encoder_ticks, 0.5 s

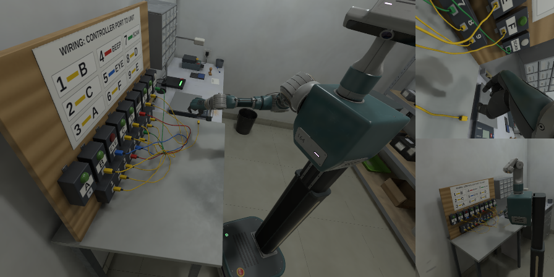R joints -43 39 36 112 4 -53 30, 292 -602 897, -7 -48 -87, 85 -48 20, 16, tips 15 25 124, 15 69 125, 6 44 74, -10 40 66, -22 40 59. Torso joints 781. Base. Camera 610 337 1562, -32 -69 -65, -94 30 15
1560,2495,2459,3319,2097,1450,2385,16,15,25,124,15,69,125,6,44,74,-10,40,66,-22,40,59,781,0,0,2048

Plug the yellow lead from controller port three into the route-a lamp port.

1497,2480,2415,3249,1950,1571,2312,16,15,24,125,15,69,125,6,44,74,-10,40,66,-22,40,59,780,0,0,2048
